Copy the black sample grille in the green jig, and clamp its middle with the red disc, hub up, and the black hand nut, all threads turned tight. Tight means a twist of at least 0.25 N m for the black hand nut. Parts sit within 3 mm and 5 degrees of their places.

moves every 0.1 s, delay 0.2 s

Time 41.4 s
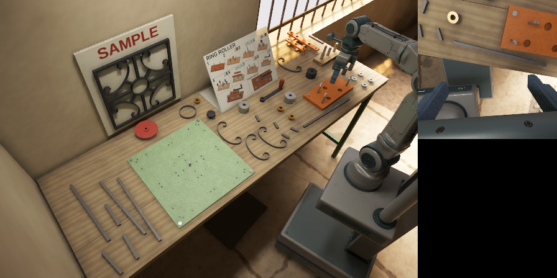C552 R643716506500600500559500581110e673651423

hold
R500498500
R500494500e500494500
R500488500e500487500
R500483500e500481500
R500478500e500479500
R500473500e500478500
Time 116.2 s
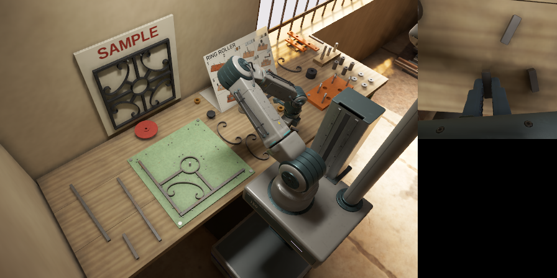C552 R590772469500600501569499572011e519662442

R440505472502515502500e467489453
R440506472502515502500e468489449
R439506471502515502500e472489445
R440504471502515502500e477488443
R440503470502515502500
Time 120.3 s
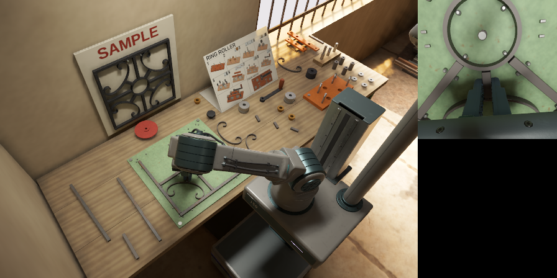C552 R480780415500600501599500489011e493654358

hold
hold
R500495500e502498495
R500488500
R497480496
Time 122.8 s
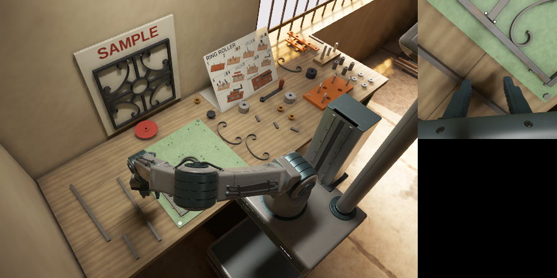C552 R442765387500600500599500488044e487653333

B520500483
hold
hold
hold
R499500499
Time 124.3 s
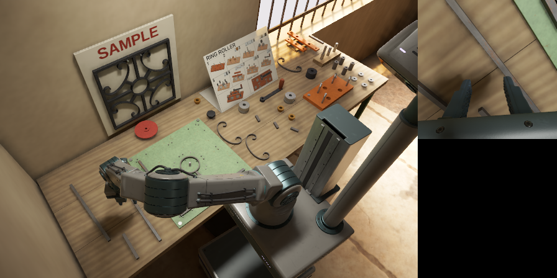C552 R420766375500600500598500520044e476656330

R461502458500469500500
R470501468500476501500
R480501479500484501500
R490500490500492501500
R496500496
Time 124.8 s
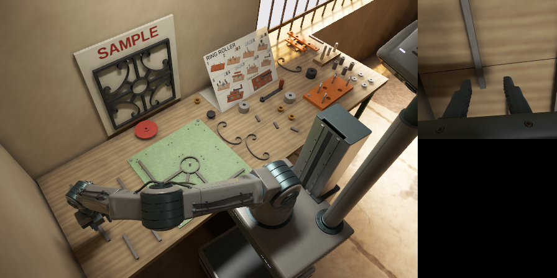C552 R402767357500600501577499564044e473664326

hold
hold
R495502507500500500480
R489504514
R480508524
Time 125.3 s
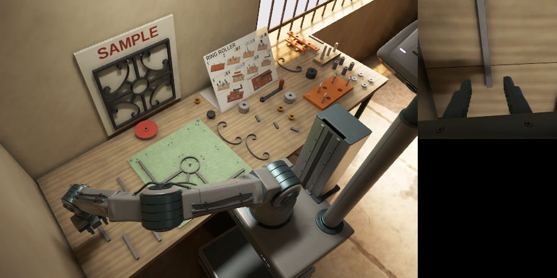C552 R401767357500600501576500566024e473665327

R473510530
R470512534
R470512534
R474513530
R478515525
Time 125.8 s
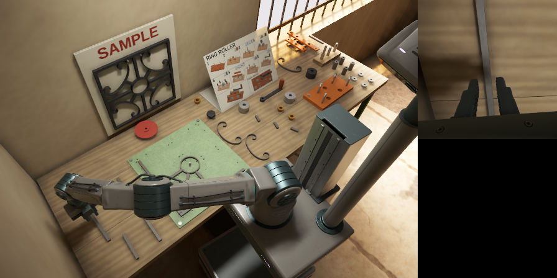C552 R388772372501600501576499565024e463678342

R486517515
R494517506
R499515500
R500511500
R500507500
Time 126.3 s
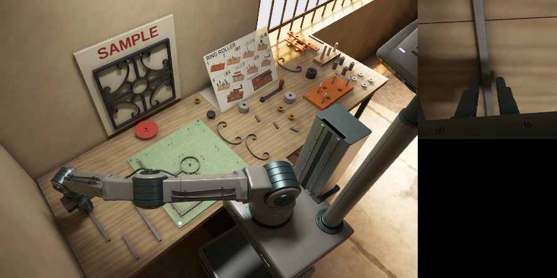C552 R382780379500600501576499566024e460690352

R500504500
R500502501
hold
hold
hold
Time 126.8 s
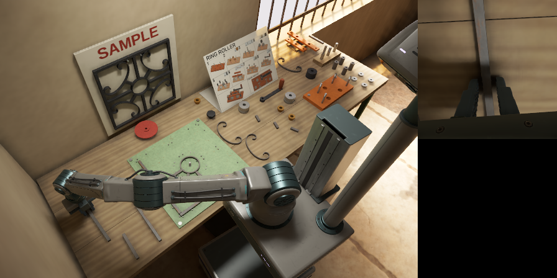C552 R382783379500600501576500565024e460692352

R500500499499500500476
hold
R500500500500500500500
hold
R500498500
R501490500e500495496
R502480501e502487494
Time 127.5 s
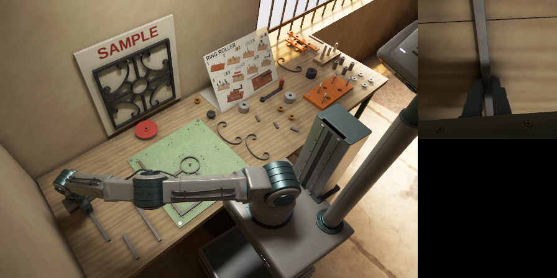C552 R382783379500600500575500566012e460691352

R510471507e505472492
R522468514e508461488
R536475522
R546485528
R553494532500501499500
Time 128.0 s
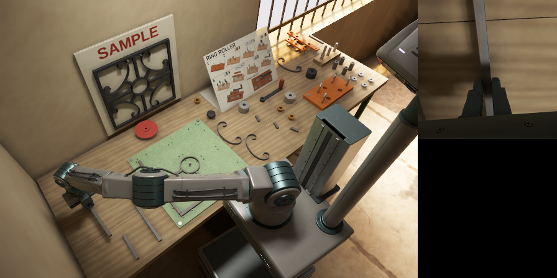C552 R388772383500600500575500566012e463677347

R555497534
R556498534
R556498535500501500500e511472512
R556499535e510475515
R556499534e510477520
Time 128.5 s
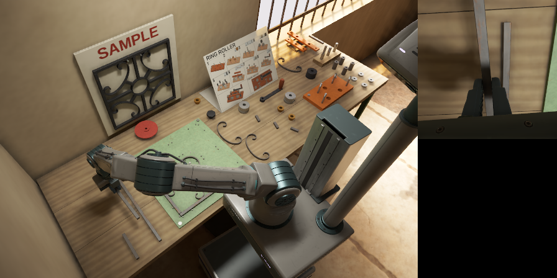C552 R415769399500600500576500565012e469658350

R555499534e510478524
R555499534499501499500e510481527
R555498535e510482529
R556498535500501500500e511483531
R556498535
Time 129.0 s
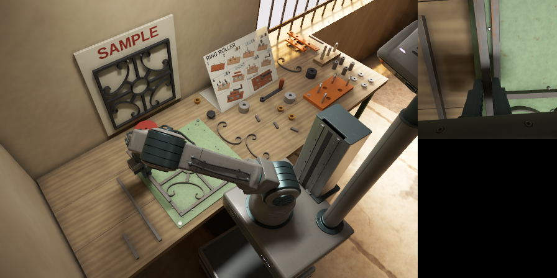C552 R445769416500600500577500564012e475647363

R556499534
R555499534500501499500
R555499534
R556498535
R556498535500501500500e518495539
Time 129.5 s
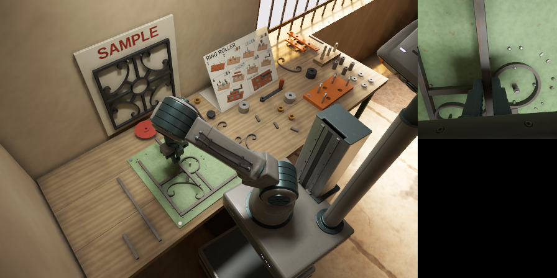C552 R474769433500600500577500563012e482640382

R555499534e518498538
R554500533e519500538
R551503532e520502538
R545507528501501500500e518506536
R531512519
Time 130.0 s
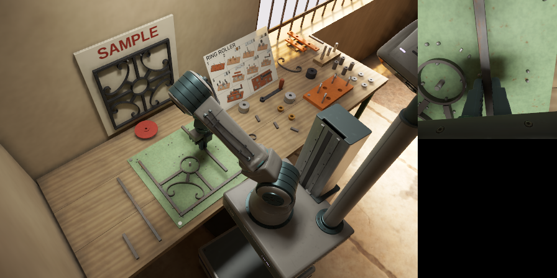C552 R502769450501600500578500563012e492639402

R517513510
R507509504
hold
hold
hold
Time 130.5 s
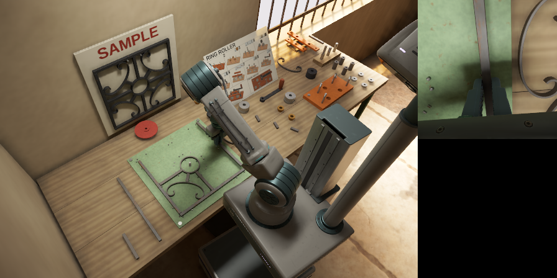C552 R514775457501600500578499562012e496643412

hold
R501502500
R501506499
R501507499
R500506500
R500505500
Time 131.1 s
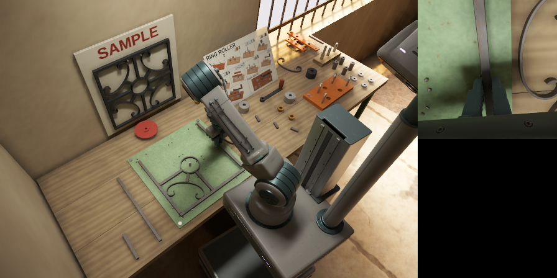C552 R514777457501600500578499562012e496644413

R500504500
R500503500
R500502499
R501501498
R502500497
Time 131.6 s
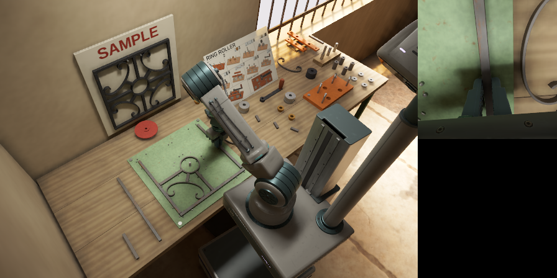C552 R514780457501600500578499562012e496645415

R502499498
R502499498
hold
hold
R501500499500500500510
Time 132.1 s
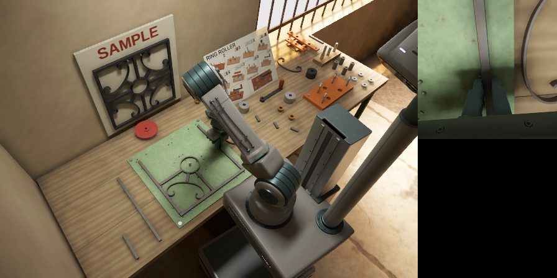C552 R515780456501600500578499562012e497645415

R501500499500500500507
hold
hold
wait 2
R500499500
R500491500
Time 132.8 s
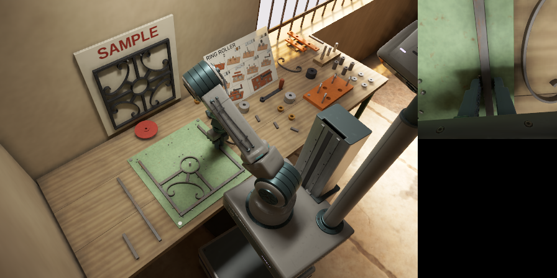C552 R515780456501600500578499562019e497645415

R498482497
R492476487
R485476476500500500525
R477483462
R471490452
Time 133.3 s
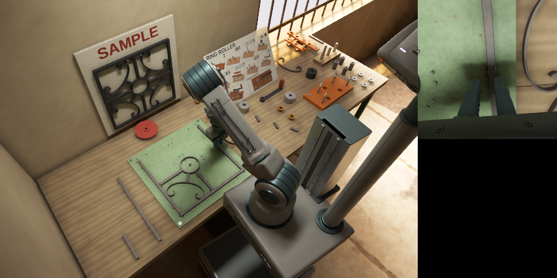C552 R512771451500600500578499562037e497638406

R466495446e488488455
R465497444
R465499444499501500500
R466499444
R466498444
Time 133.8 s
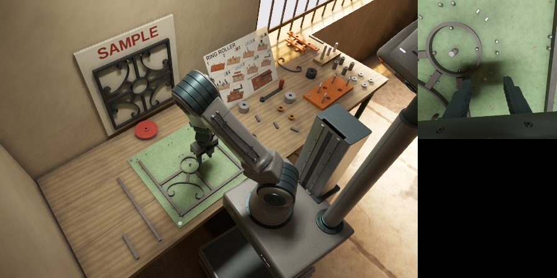C552 R495768425501600501578499562044e492631384

R465498443
R465498443
R466499443e498502446
R465499444500500500500
R465499443
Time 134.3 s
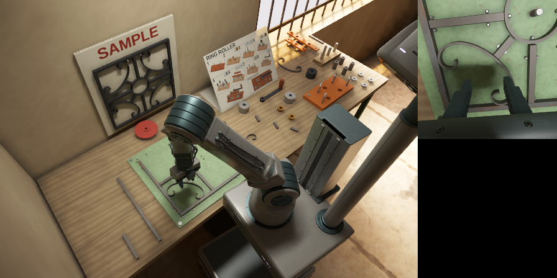C552 R477767396500600500579499562044e490630358

R465498444
R466498445
R467498446
R470499450
R476499461e506511469
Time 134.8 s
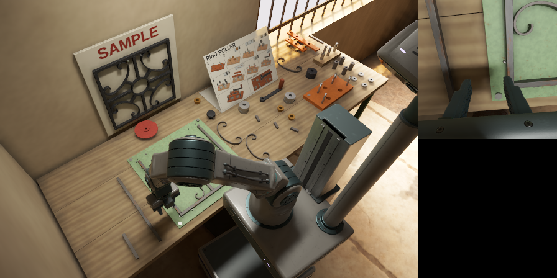C552 R458767368500600501579499562044e492634333

R484499473
R492499487
R497500496
hold
hold
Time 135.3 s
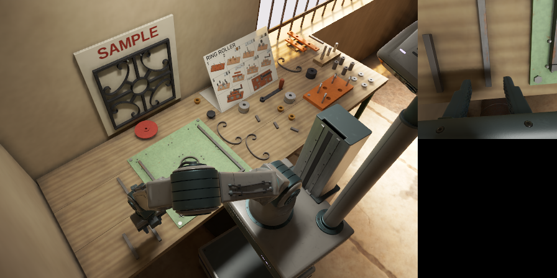C552 R451766356500600501579500562044e494637323

R495501507500500500480
R488504516
R479507528
R473509535500501500500
R469511539
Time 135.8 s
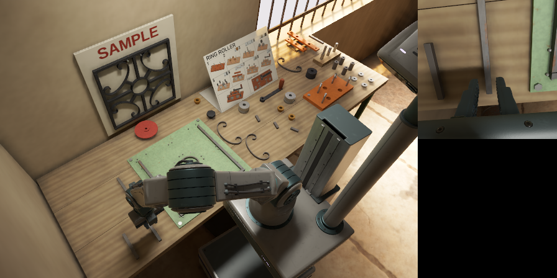C552 R446768362500600501579500562024e489640327

R469512539
R472513535
R478514529
R486517518e484520510
R494518508
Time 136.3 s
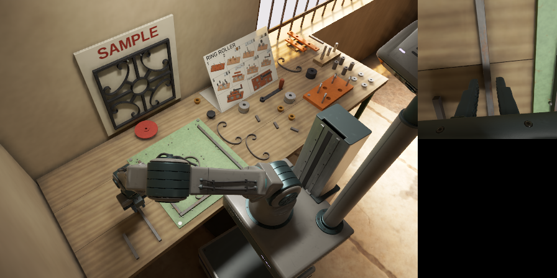C552 R432775380500600500579499561024e476651338

R498515501
R500511500
R500507500
R500505500
hold
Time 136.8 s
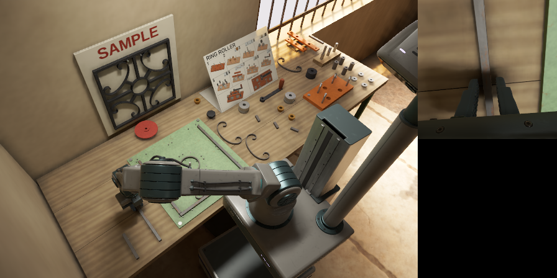C552 R430782382500600501579499561024e472657340

R500500501
hold
hold
R500500500500501500476
hold
R500500500500500500500
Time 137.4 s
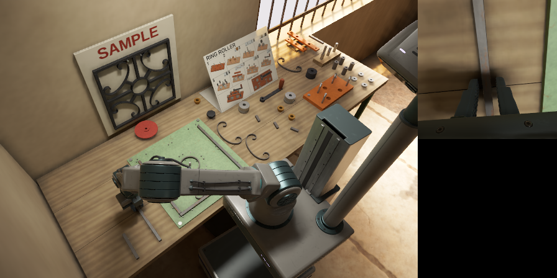C552 R430782383500600501580500560021e472657340

hold
R500499500
R500490500
R501480502500501500500
R504472512500507500500
R508470524500514500500
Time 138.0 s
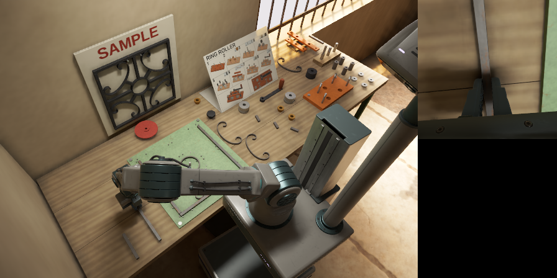C552 R430779383500600501580500560012e473655340

R512477540500521500500
R515485552500527500500
R518494559500531500500e491506526
R518497562500533500500
R519499562500533500500
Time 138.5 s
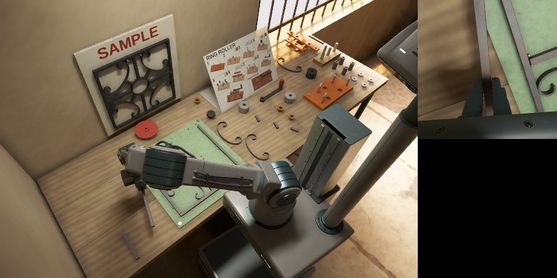C552 R437769404500600500597500524012e473651348

R519498562501533500500
R519499562501533500500
R518499562501533500500
R518499562500533500500
R518500560500532500500e494521539
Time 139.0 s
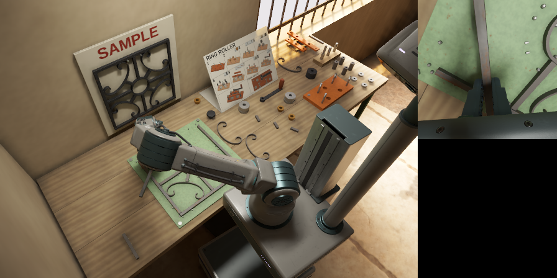C552 R447769435501600500594500465012e468658367

R518503556501530500500e495524538
R516507550501526500500
R511511535501518500500
R506514519500510500500
R502510506500504500500
